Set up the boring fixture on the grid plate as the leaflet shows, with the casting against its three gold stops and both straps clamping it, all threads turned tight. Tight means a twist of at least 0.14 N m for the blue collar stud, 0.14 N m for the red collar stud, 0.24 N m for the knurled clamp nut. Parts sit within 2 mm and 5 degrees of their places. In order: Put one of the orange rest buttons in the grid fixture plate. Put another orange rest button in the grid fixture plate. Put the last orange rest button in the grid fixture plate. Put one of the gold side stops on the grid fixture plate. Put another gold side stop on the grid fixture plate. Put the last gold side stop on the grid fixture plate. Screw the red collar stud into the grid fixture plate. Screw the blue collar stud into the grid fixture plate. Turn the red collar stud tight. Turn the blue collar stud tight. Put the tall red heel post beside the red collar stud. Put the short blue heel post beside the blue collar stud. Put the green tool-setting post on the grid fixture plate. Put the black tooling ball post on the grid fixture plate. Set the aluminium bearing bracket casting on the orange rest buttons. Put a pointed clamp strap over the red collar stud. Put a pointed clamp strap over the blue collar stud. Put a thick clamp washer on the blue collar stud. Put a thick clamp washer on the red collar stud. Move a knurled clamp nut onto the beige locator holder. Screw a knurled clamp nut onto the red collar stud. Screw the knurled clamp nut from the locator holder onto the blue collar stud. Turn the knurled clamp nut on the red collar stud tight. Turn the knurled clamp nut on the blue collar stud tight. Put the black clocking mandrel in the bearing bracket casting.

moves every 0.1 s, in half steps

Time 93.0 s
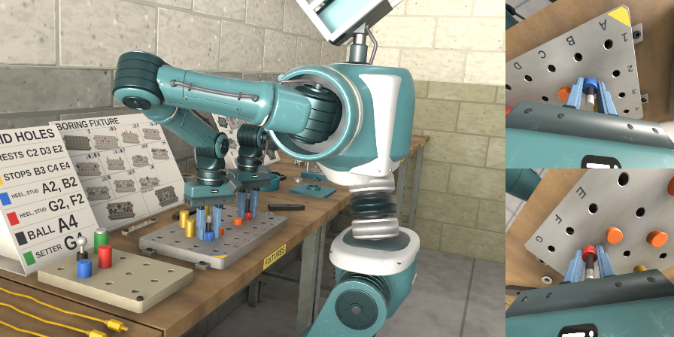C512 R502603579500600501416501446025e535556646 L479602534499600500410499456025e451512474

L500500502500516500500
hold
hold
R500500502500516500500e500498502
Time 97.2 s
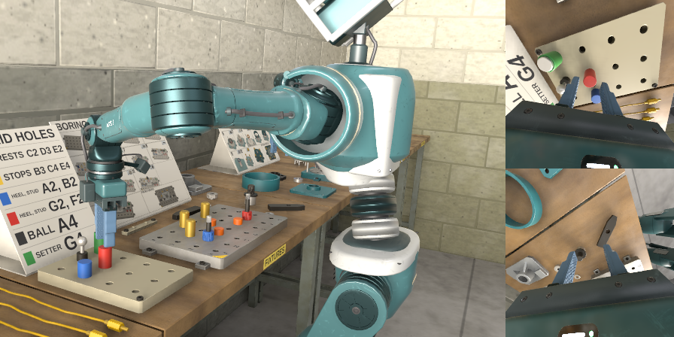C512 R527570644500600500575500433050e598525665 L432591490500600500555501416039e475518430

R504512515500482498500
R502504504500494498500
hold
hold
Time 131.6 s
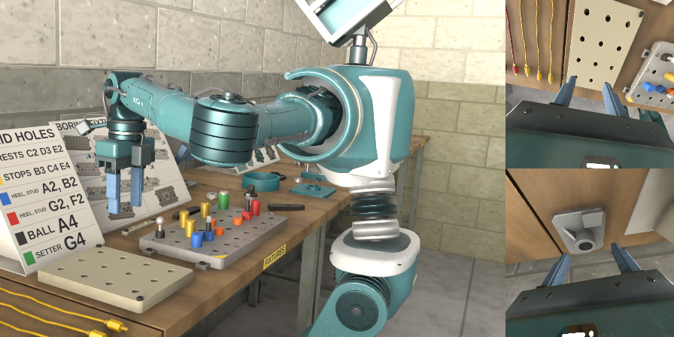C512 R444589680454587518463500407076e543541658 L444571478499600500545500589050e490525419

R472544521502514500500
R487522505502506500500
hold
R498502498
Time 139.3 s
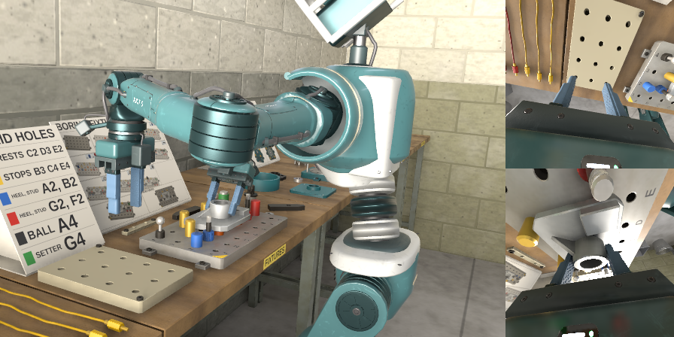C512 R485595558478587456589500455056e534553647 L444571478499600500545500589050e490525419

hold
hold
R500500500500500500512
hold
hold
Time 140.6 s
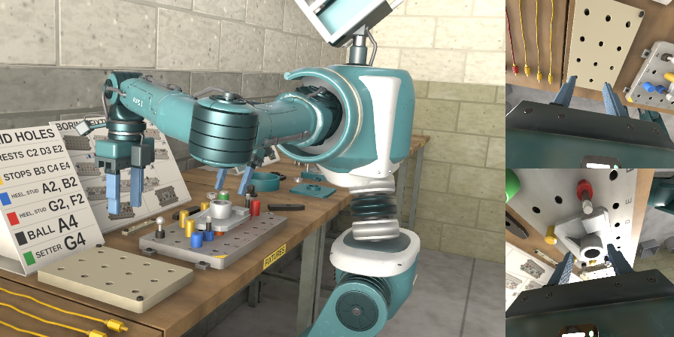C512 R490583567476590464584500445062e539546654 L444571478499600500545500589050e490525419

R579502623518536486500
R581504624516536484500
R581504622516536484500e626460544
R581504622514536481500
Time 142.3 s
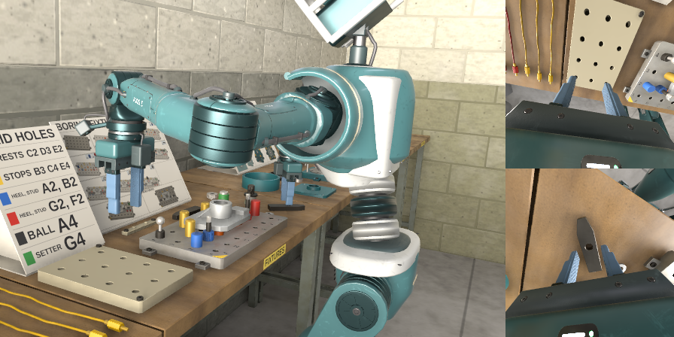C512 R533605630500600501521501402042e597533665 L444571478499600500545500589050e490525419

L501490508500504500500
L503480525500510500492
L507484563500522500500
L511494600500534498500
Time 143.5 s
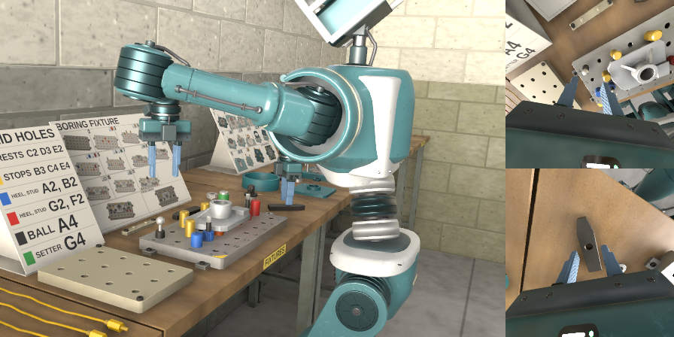C512 R533605630500600501522501402042e597533665 L452568543499600500594501534042e455509464

L515500636500544500500
L515500636502546500500
L515504636502546500500
L515510636502544500500e509510634
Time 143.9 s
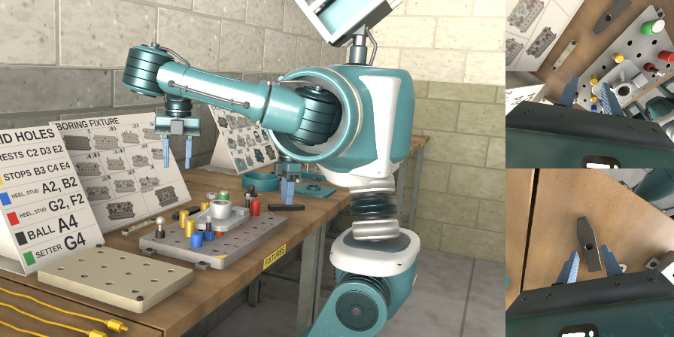C512 R533605630500600501522501402042e597533665 L456569571500600499600500502042e451508493

L514528632502544500500e520518631
L513550622502546500500
L511580604502546502500
L507602583502544502500
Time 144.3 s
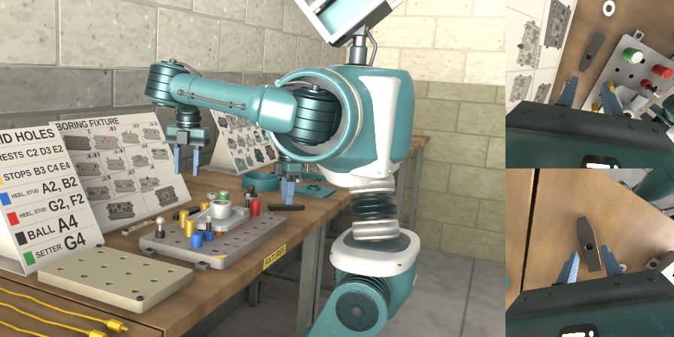C512 R533605630500600501522501402042e597533665 L459581595500600499595500470042e456515518

L502616553502542502500
L499614530502540500500e518562534
L497590512502528500500
L496558504500514502500
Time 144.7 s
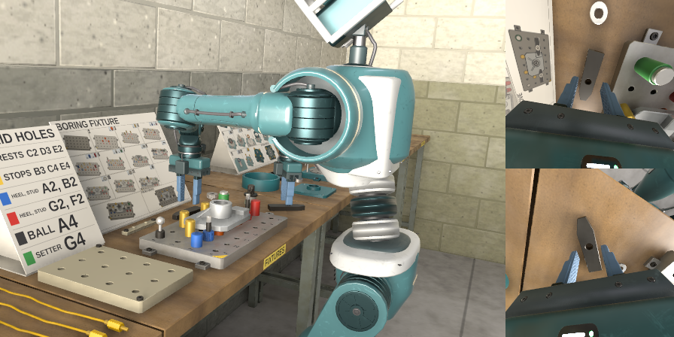C512 R533605630500600501522501402042e597533665 L460601601500600500586500449042e461528528

L496528498
hold
L498502500502500500500
hold
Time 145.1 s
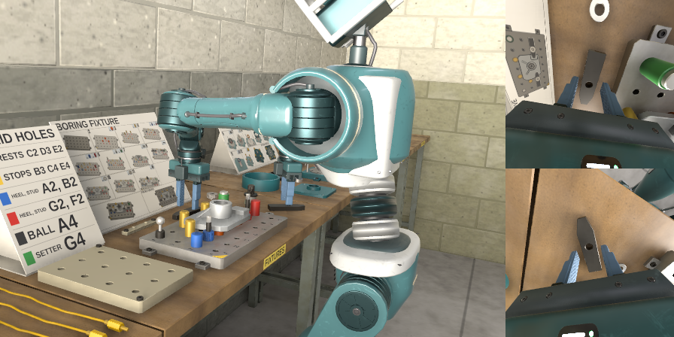C512 R533605630500600501522501402042e597533665 L459603601499600500585501448042e461530528

L500500500
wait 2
L498512498
L498524498
L500528498
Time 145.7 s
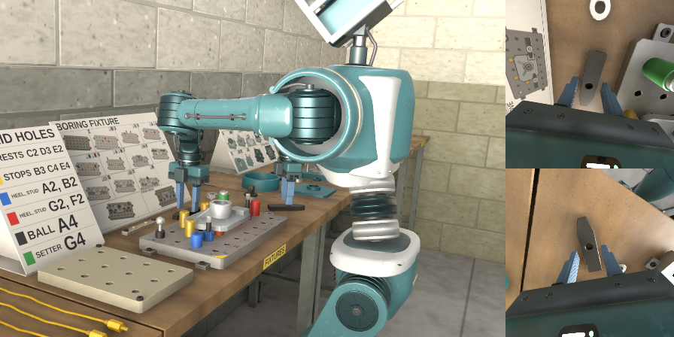C512 R533605630500600501522501402042e597533665 L459606601499600500585501448042e461532528

L500520500500500500478
L500512500
hold
hold
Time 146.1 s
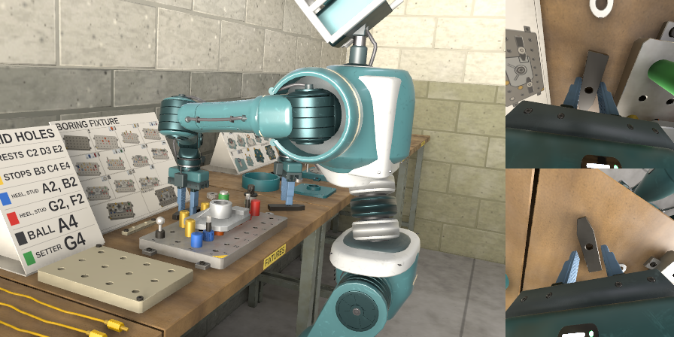C512 R533605630500600501522501402042e597533665 L459609601499600500585501448030e462534528

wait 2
L500498500
L500486500
L502466500
L504430500500498500500
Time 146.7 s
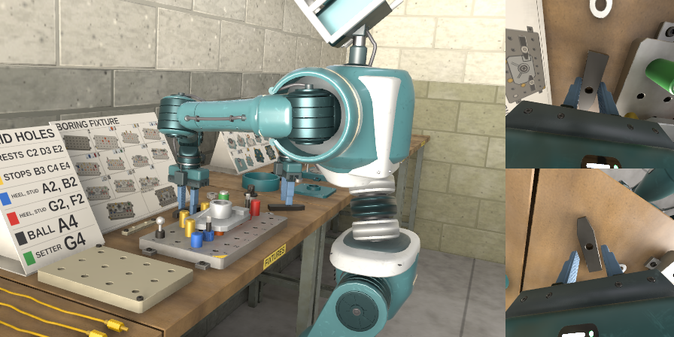C512 R533605630500600501522500402042e597533665 L459606601499600500585501448030e461532528

L511400495e487438487
L532388485500496500500e486428476
L557396474500494500500e487436472
L585422461e489446471
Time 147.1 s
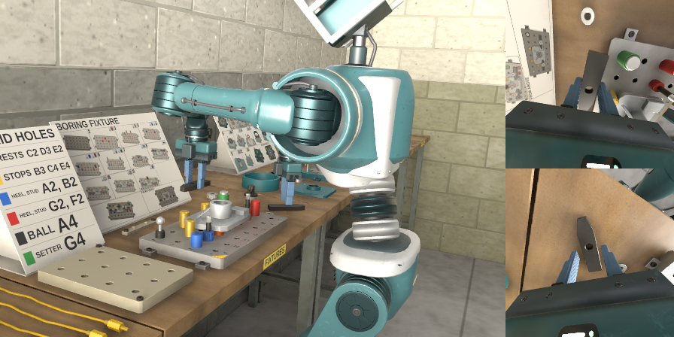C512 R533605630500600501522500402042e597533665 L466585598499600500587501450030e458520524

L602450451500496500500e491458473
L615478444500494498500e494470479
L617492444498494498500
L610500448498496498500
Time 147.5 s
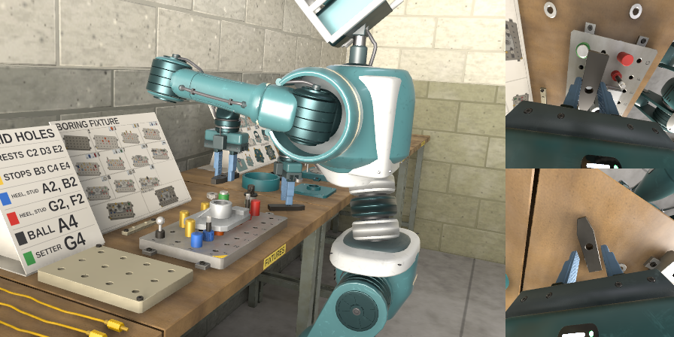C512 R533605630500600501521501402042e597533665 L488579587499600500588501453030e457512519

L600504455500496500500
L564514471
L530524487
L506520497
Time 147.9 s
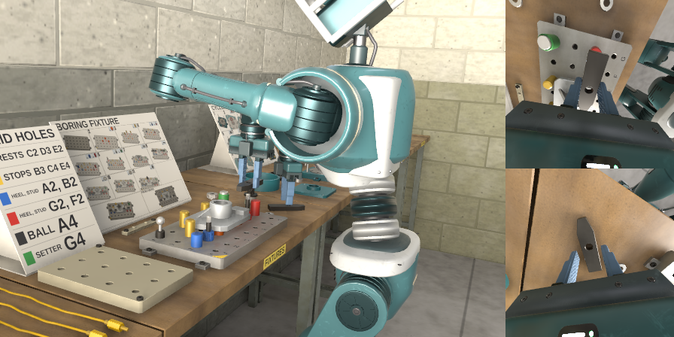C512 R533605630500600501522501402042e597533665 L502582580498600500589502455030e458513521

hold
hold
hold
hold
R502512500 L500506500
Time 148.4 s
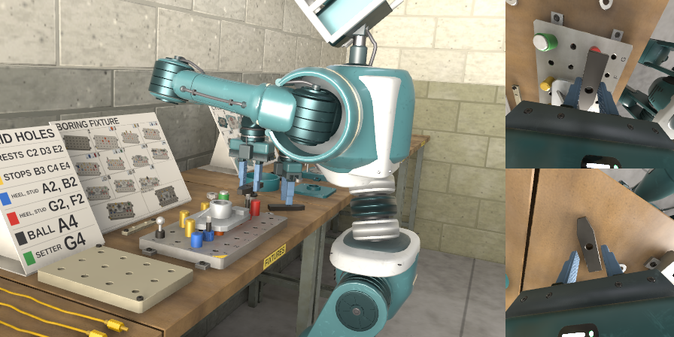C512 R533605630500600501522501402042e597533665 L502583580499600500589501455030e458514521

R502524498500498500500 L500512498
R502526498 L502522498
R500522500500500500478 L502526500
R500512500 L502530500e501512506
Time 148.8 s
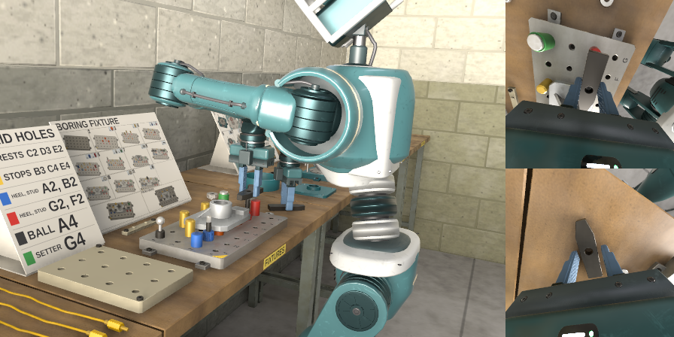C512 R533609630500600501522501402042e596535665 L502588580499600500589501455030e458516522

R500504500 L500528500e502510504
Re498496502 L500522500e498510502
L500514500e500508502
Le498502498
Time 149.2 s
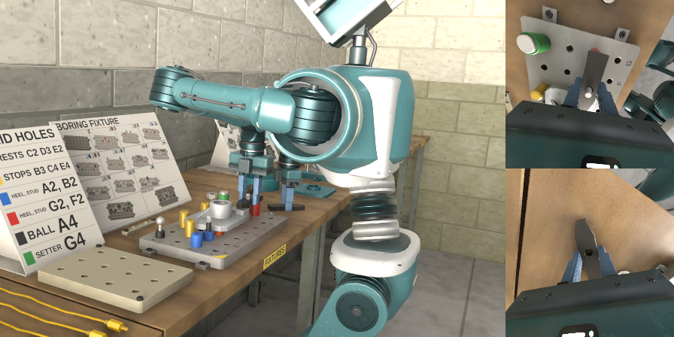C512 R533610630500600501522501402030e596534665 L502593580499600500589501455030e458518523

hold
hold
hold
L500504500500500500510
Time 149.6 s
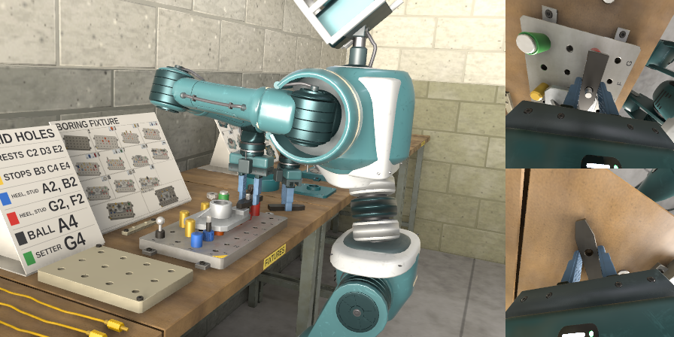C512 R533610630500600501522501402030e596535665 L502593580499600500589501455030e458518523

hold
hold
hold
R500498500 L500496500
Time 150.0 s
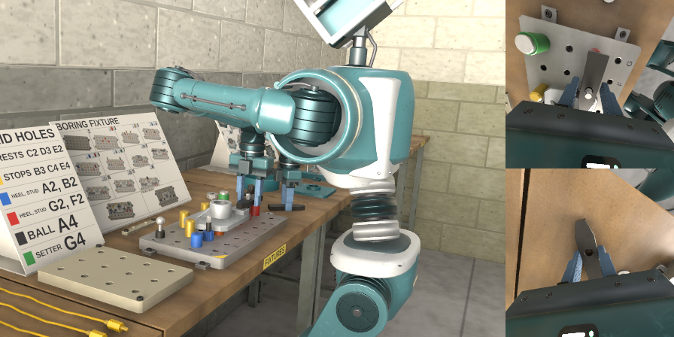C512 R533610630500600501522501402030e596535665 L502593580499600500589501455040e458519523

R500484500500498500500 L500482500
R498462498500494500500 L498460498500498500500
R493428489500488500500 L495426491500486500500
R486400476500480500500 L488402479500472500500e494438465
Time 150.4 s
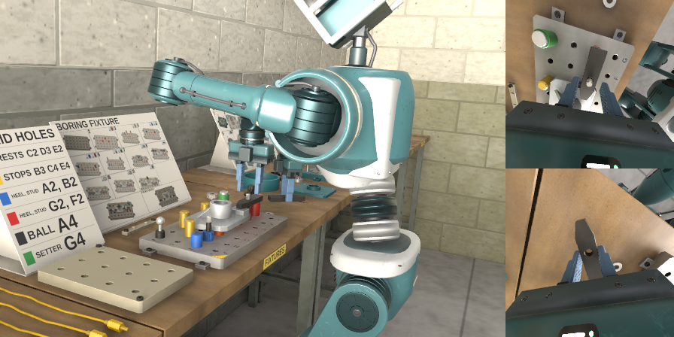C512 R532600628500600500528500404030e596533665 L502582579499600500592501461040e458514521

R473396451500476500500 L472406447500460500500
R458410425500474500500 L451424416500454500500
R445440399500472498500 L437458393498450498500
R436466388500472500500e326526489 L432486382498450498510
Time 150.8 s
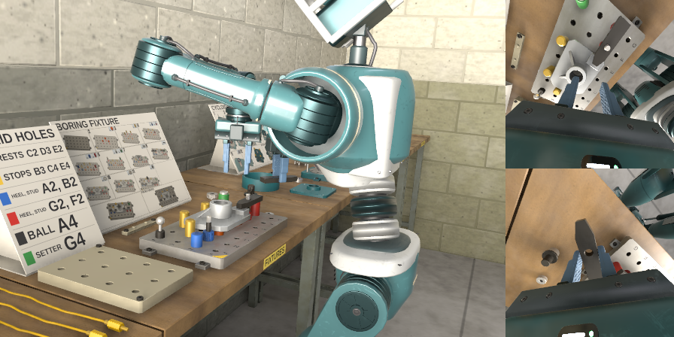C512 R523584612501600501546500411030e578534667 L491569561499600500600501493040e453505501

R434486382500474500500e320526468 L431500378498450500500
R435496380500474500500e329522449 L431502376500452500500
R435498378500472500500e339520430 L431502376498452500500
R435498380500472502500e356512416 L429502376498450500500
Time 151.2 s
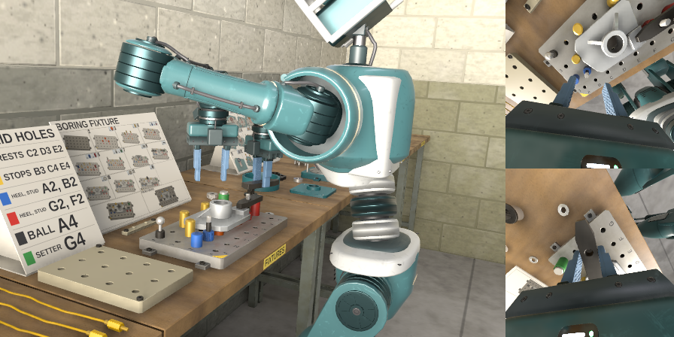C512 R509583588501600501562501422030e541539657 L477569536500600500596500527050e454507468

R434498382498474502500e375504408 L431500378498450500500
R435498380498474502500 L431502376498450500500
R435496380500474500500 L431502376498452502500
R435498380500472500500 L431502376498452502500
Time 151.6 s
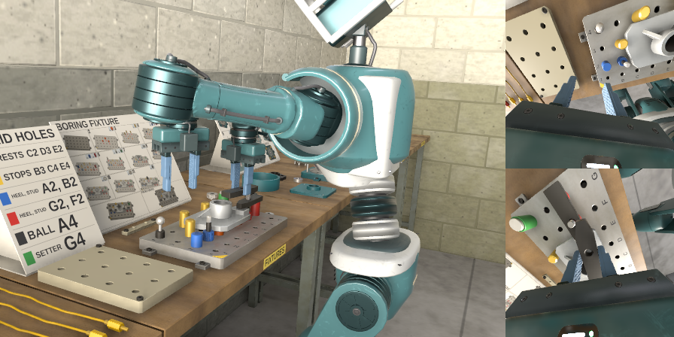C512 R496583563501600502576501434030e517540636 L463569511499600501581500559050e468514438

R435498380498472502500 L431502378498452500500
R434498382498474502500 L431500380498452500500
R436498386498474502500 L432500382498452500500
R444502401498476502500 L439502393498456500500
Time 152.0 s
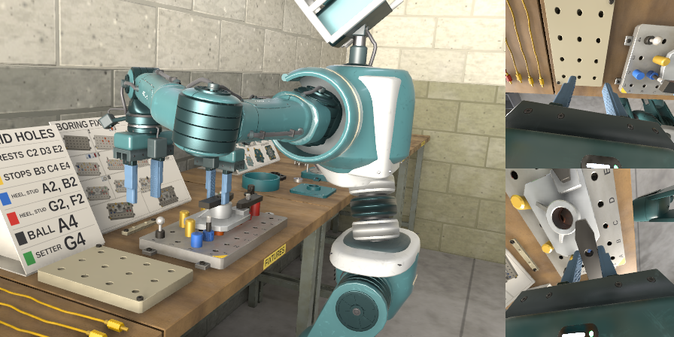C512 R482583539501600502587500450030e504537612 L449569486500600501556499583050e485522422

R463514436498484502500 L456510425498468502500
R483524472498492502500 L475514457498480502500
R494520495 L488512483
hold
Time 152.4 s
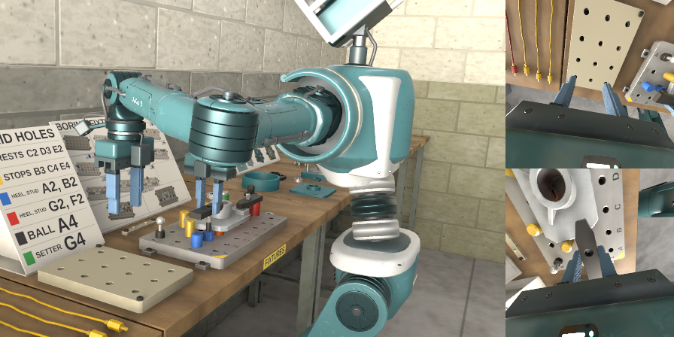C512 R479587533500600501589500455030e502538603 L444571478500600500545500589050e490525419

hold
L500500500500500500500
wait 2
R498504500
R498512500
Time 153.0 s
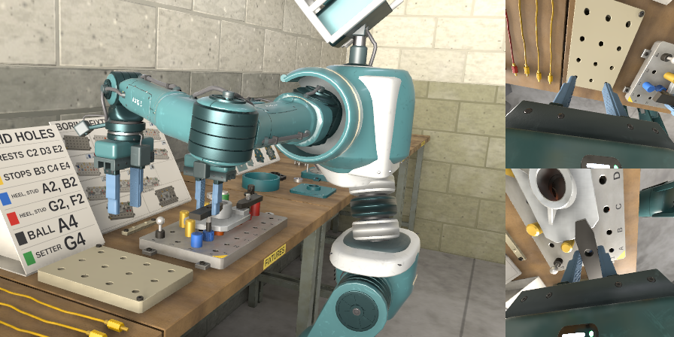C512 R479588533500600501589500455030e502538604 L444571478500600500545500589050e490525419

R500520500
R500526500
R500530500
R498530500
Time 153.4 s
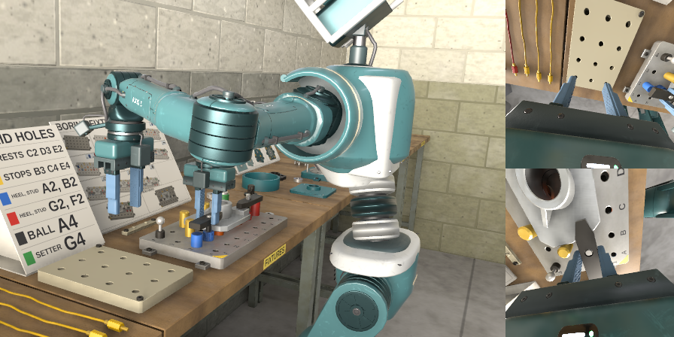C512 R479594533500600501589500455030e503541604 L444571478500600500545500589050e490525419

R500522500
R500514498
hold
hold
hold
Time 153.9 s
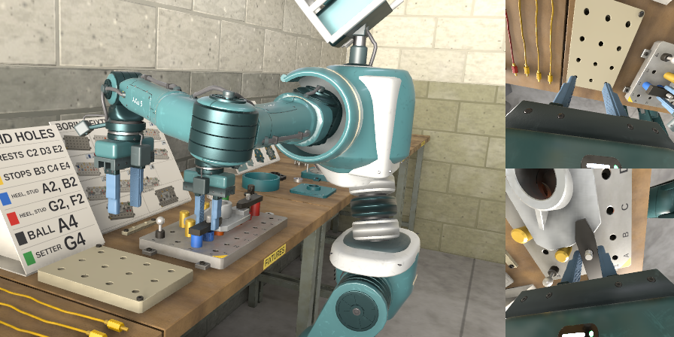C512 R479596533500600501589501455030e503542603 L444571478500600500545500589050e490525419

R500502500500500500510
hold
hold
hold
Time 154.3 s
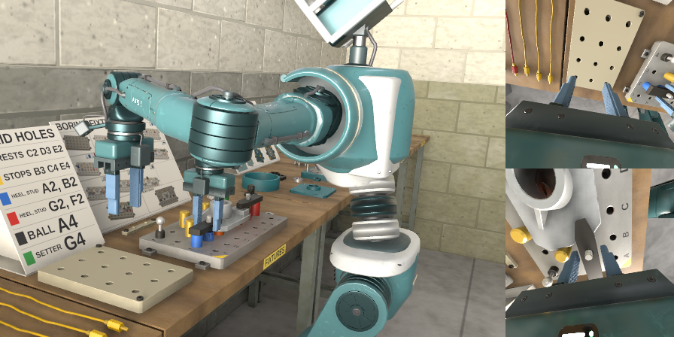C512 R479597533500600501589501455040e503542603 L444571478500600500545500589050e490525419

R500492500 L502494504
R500476500 L503484510500504502500
R505456511500492500500 L506482537502510502500
R515436530500476500500 L512488574504518504500
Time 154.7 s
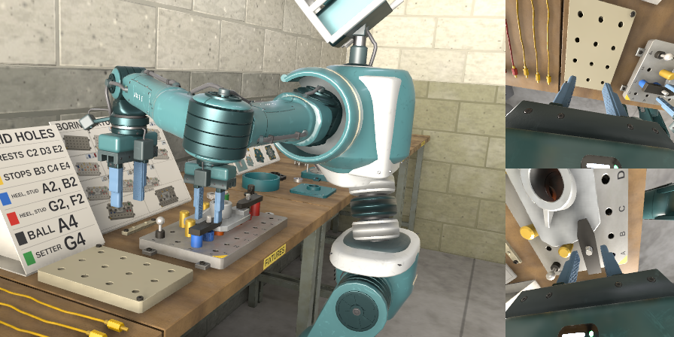C512 R480590534500600501591501459040e503540604 L445568483498600501549500587050e488524420

R528442559500462500500e509478561 L517496604504524504490e437470541
R544468591500450500500 L521500621503528506500e425464558
R556494613500446498500 L520500627505530507500e422460572
R559500619500444498500 L522500631505530507500e423460578
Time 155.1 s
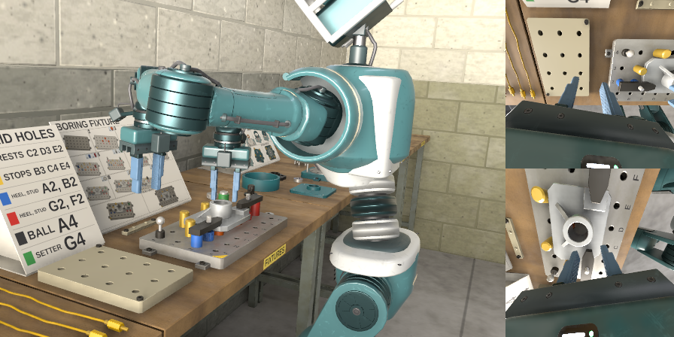C512 R489584553500600500600500493040e508537622 L449568508494600504566501575040e474517431

R559502619500442498500 L522500631507530507500
R559500619502442498500 L524500631508530505500
R559502619502444498500 L524500631508530505500
R559502619500444498500 L522500629508530505500e448478611
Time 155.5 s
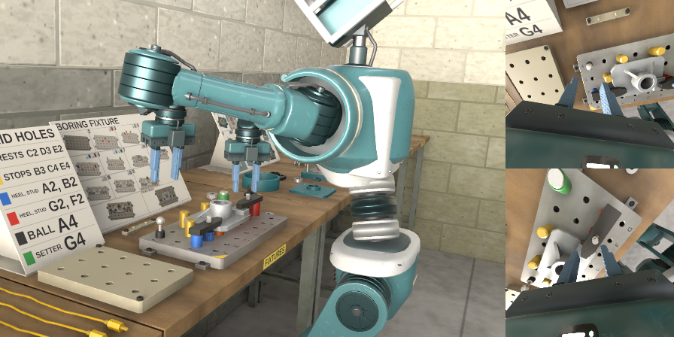C512 R501584578500600501594500533040e524536645 L454568535492599509580501560040e459511452

R559502619500444498500 L522498629508530503500e458482612
R561504621500442500500 L522498631508532503500e467486619
R558520615500444500500 L522500631510530503500e475496614
R553542606502444498500 L522500633510530503500e484500613
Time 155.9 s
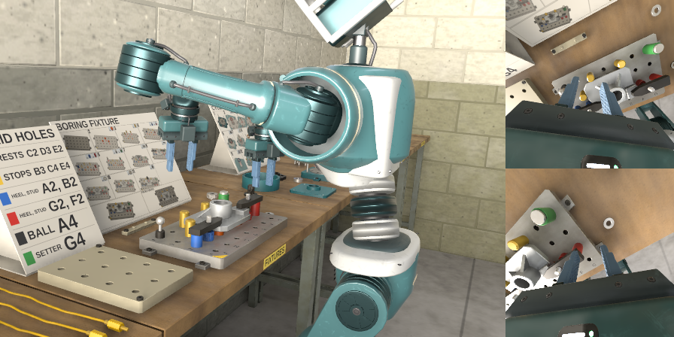C512 R514587602500600500574500568040e552534663 L459568562492598516591501541040e452507477

R541568583502444498500 L522502631510530503500e493504616
R528590555500448498500 L522504631510530503500
R515588530500460500500 L522512629510530503500
R507566513502476500500 L520524627510530503500
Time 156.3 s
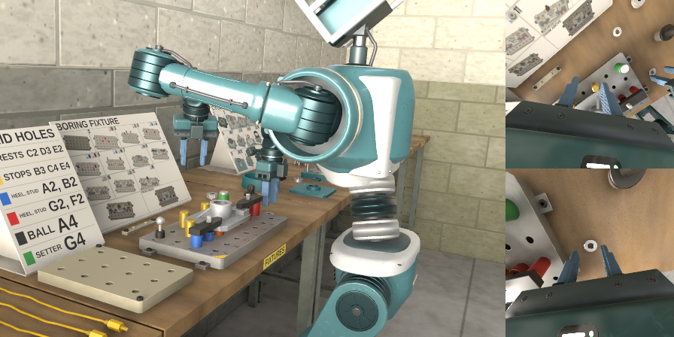C512 R519604612501600500548500588040e569538666 L464570589495597523598501520040e452510500

R502538502502488500500 L521540623510530501500e519538601
L520556615510530501500e526544597
R500502500 L519574603510530501500e527556581
L518588595510530501500e530570574
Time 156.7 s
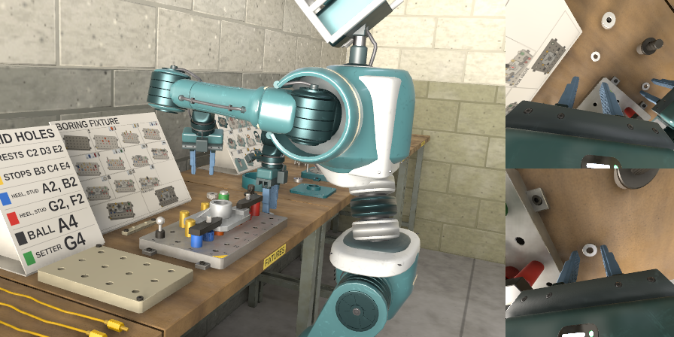C512 R519607612501600501545499589040e569540666 L469582612500596529600500498040e457519521

L514598578510528501500e532572560
L509600561508528501500
L505588543508522501500
L501562526506512501500
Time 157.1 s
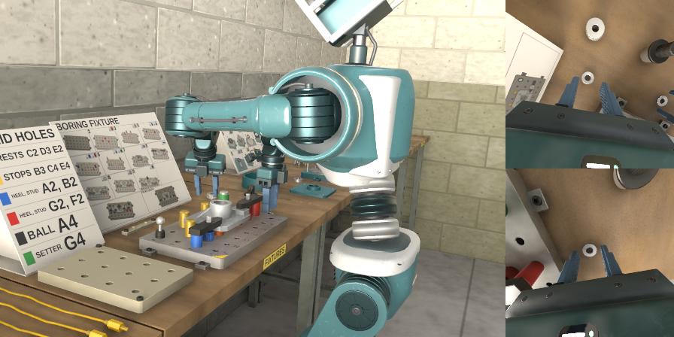C512 R519607613501600501545499589040e569539666 L471601624506594533598501481040e464533532

L499534512
L498514504500502500500
L498504500500500500500
L498502500
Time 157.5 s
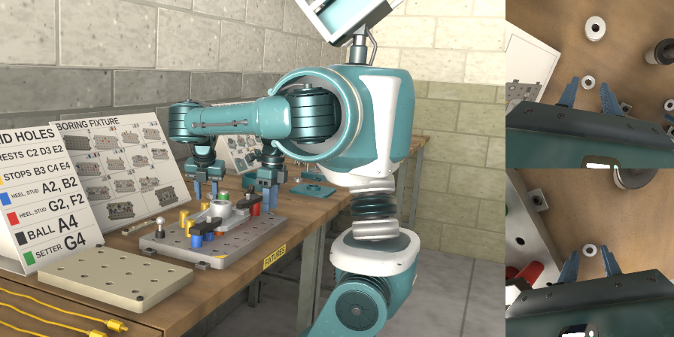C512 R519607612501600501545499589040e569539666 L471604625506594533598501480040e466536533

hold
hold
hold
L500510504
R500502500 L499520508
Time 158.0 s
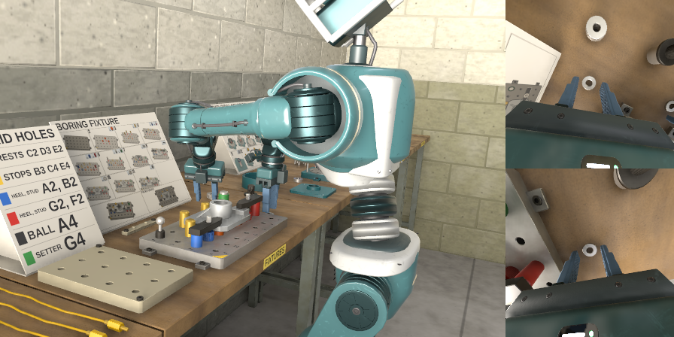C512 R519607612501600501545499589040e569539666 L471605626506594533598501480040e466537534

R500508500 L499522508
R500514498 L499518506500500500478
R500516498 L500512504
R500516500500500500478
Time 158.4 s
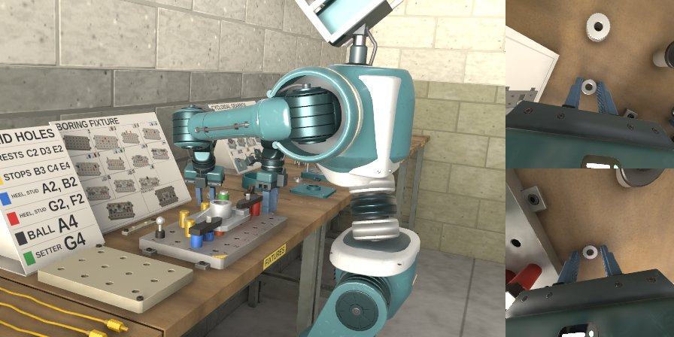C512 R519609612501600501545499589039e569541666 L471608627506594533598501480027e468540535

hold
R500504500
hold
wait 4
L500498498
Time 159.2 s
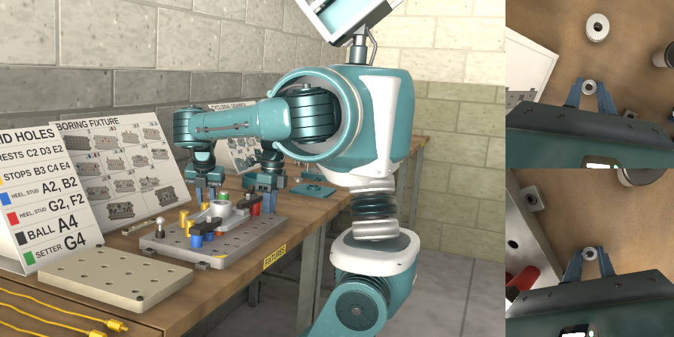C512 R519610612501600501545499589027e569541666 L471608627506594533598501480027e468540535

L499484494500502500500
R500498500 L498464486500504500500
R500484500 L496434465500510500500e464454462
R500460500 L498410443500514500500e452442440
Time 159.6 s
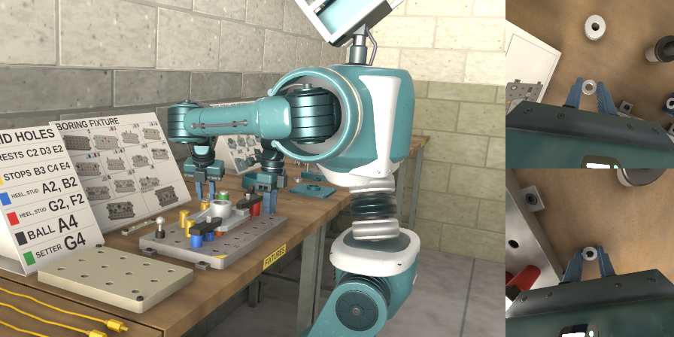C512 R519609612501600501545499589027e569541666 L471601624507594533597501476027e464535531

R498424498 L499404417500518500500e447440418
R495396491 L505414398500520498500e448446402
R484388466 L509438378498522498500
R471400438 L514462369498522500500
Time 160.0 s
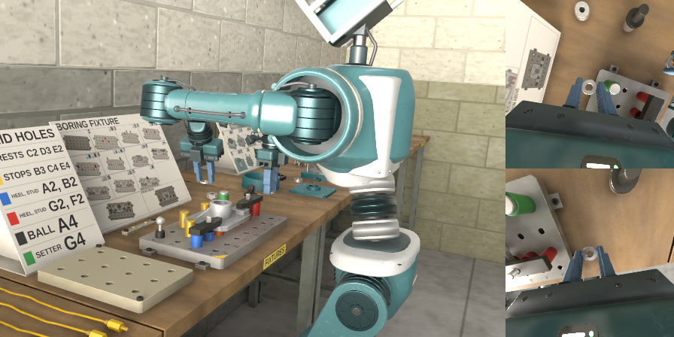C512 R518590610500600501545499589027e566534666 L472584603511594532593501464027e453524512

R454430408e369474468 L515482361498520500500
R444464389 L517494359498520498500
R441488381 L520500357498522498500e495498367
R446500391 L520502357498522498500e507496366
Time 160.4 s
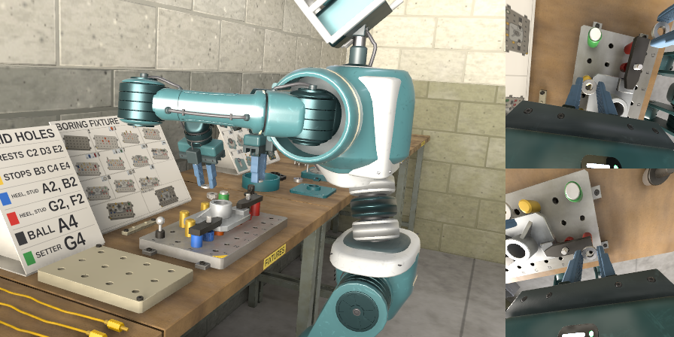C512 R507581589501600502545498589027e537531656 L475582575516594530587501450027e449523485

R466516428 L519502359498522500500e519498367
R485530468 L521502359498520500500e533502367
R495524493498500502500 L521502365498520500500e545504368
L517504379498518498500e551508381
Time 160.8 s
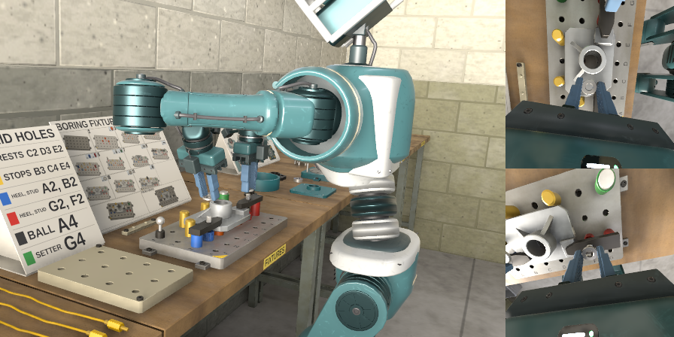C512 R502585579500600501545499589027e528533649 L479582546520594527579501439027e456522457

R500500500 L511516419498514498500e541506422
L506528460e518512468
L501524490e505510492
hold
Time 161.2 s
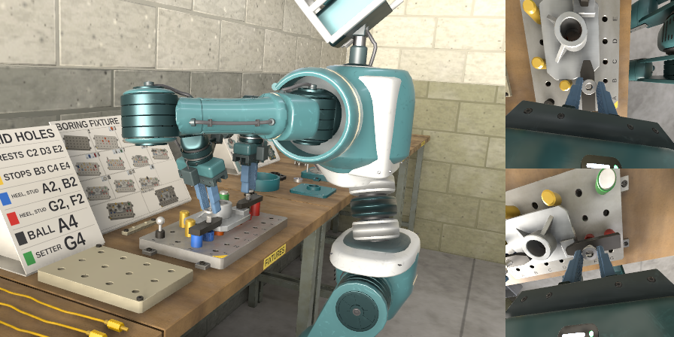C512 R502585579500600501545499589027e528533649 L480586535522594525575500434027e461525447

hold
hold
L500500500
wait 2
R500506498 L500506500
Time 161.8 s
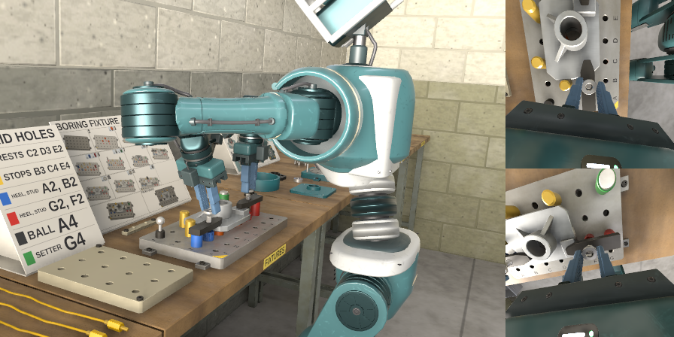C512 R502585579500600501545499589027e528533649 L480586535522594525575500434027e461524447

R500512498 L498514498
R498522500 L498524498
R498526500 L500526500
R500522500 L502522500
